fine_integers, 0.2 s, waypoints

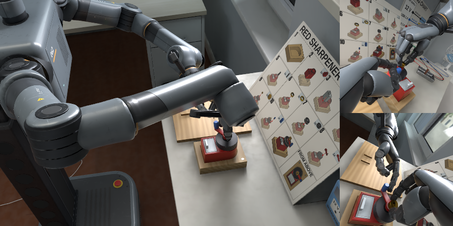R 568 -273 994, -2 -1 -100, 34 94 -1, 3, tips 15 33 123, 25 61 124, 6 44 66, -13 41 59. L 504 -199 969, -36 -80 -47, -91 41 0, 0, tips 35 -77 94, 30 -110 121, 6 -40 65, -13 -37 60. Base. Camera 389 -865 1690, 3 70 -71, 99 -12 -7
56792,-27347,99431,-5478,-30798,160,319,1519,3273,12311,2474,6066,12444,560,4417,6648,-1334,4090,5853,50413,-19871,96862,11634,-17932,6954,0,3546,-7747,9430,2953,-11012,12065,560,-3993,6472,-1300,-3741,5969,0,0,0

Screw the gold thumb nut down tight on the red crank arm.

56749,-27503,99547,-11265,-29296,35,0,1922,4697,11885,2382,4674,11912,560,4412,6552,-1323,4126,5765,50416,-19865,96844,11638,-17933,6954,0,3548,-7742,9425,2947,-10942,12145,560,-3995,6463,-1281,-3745,5960,3,7,-1
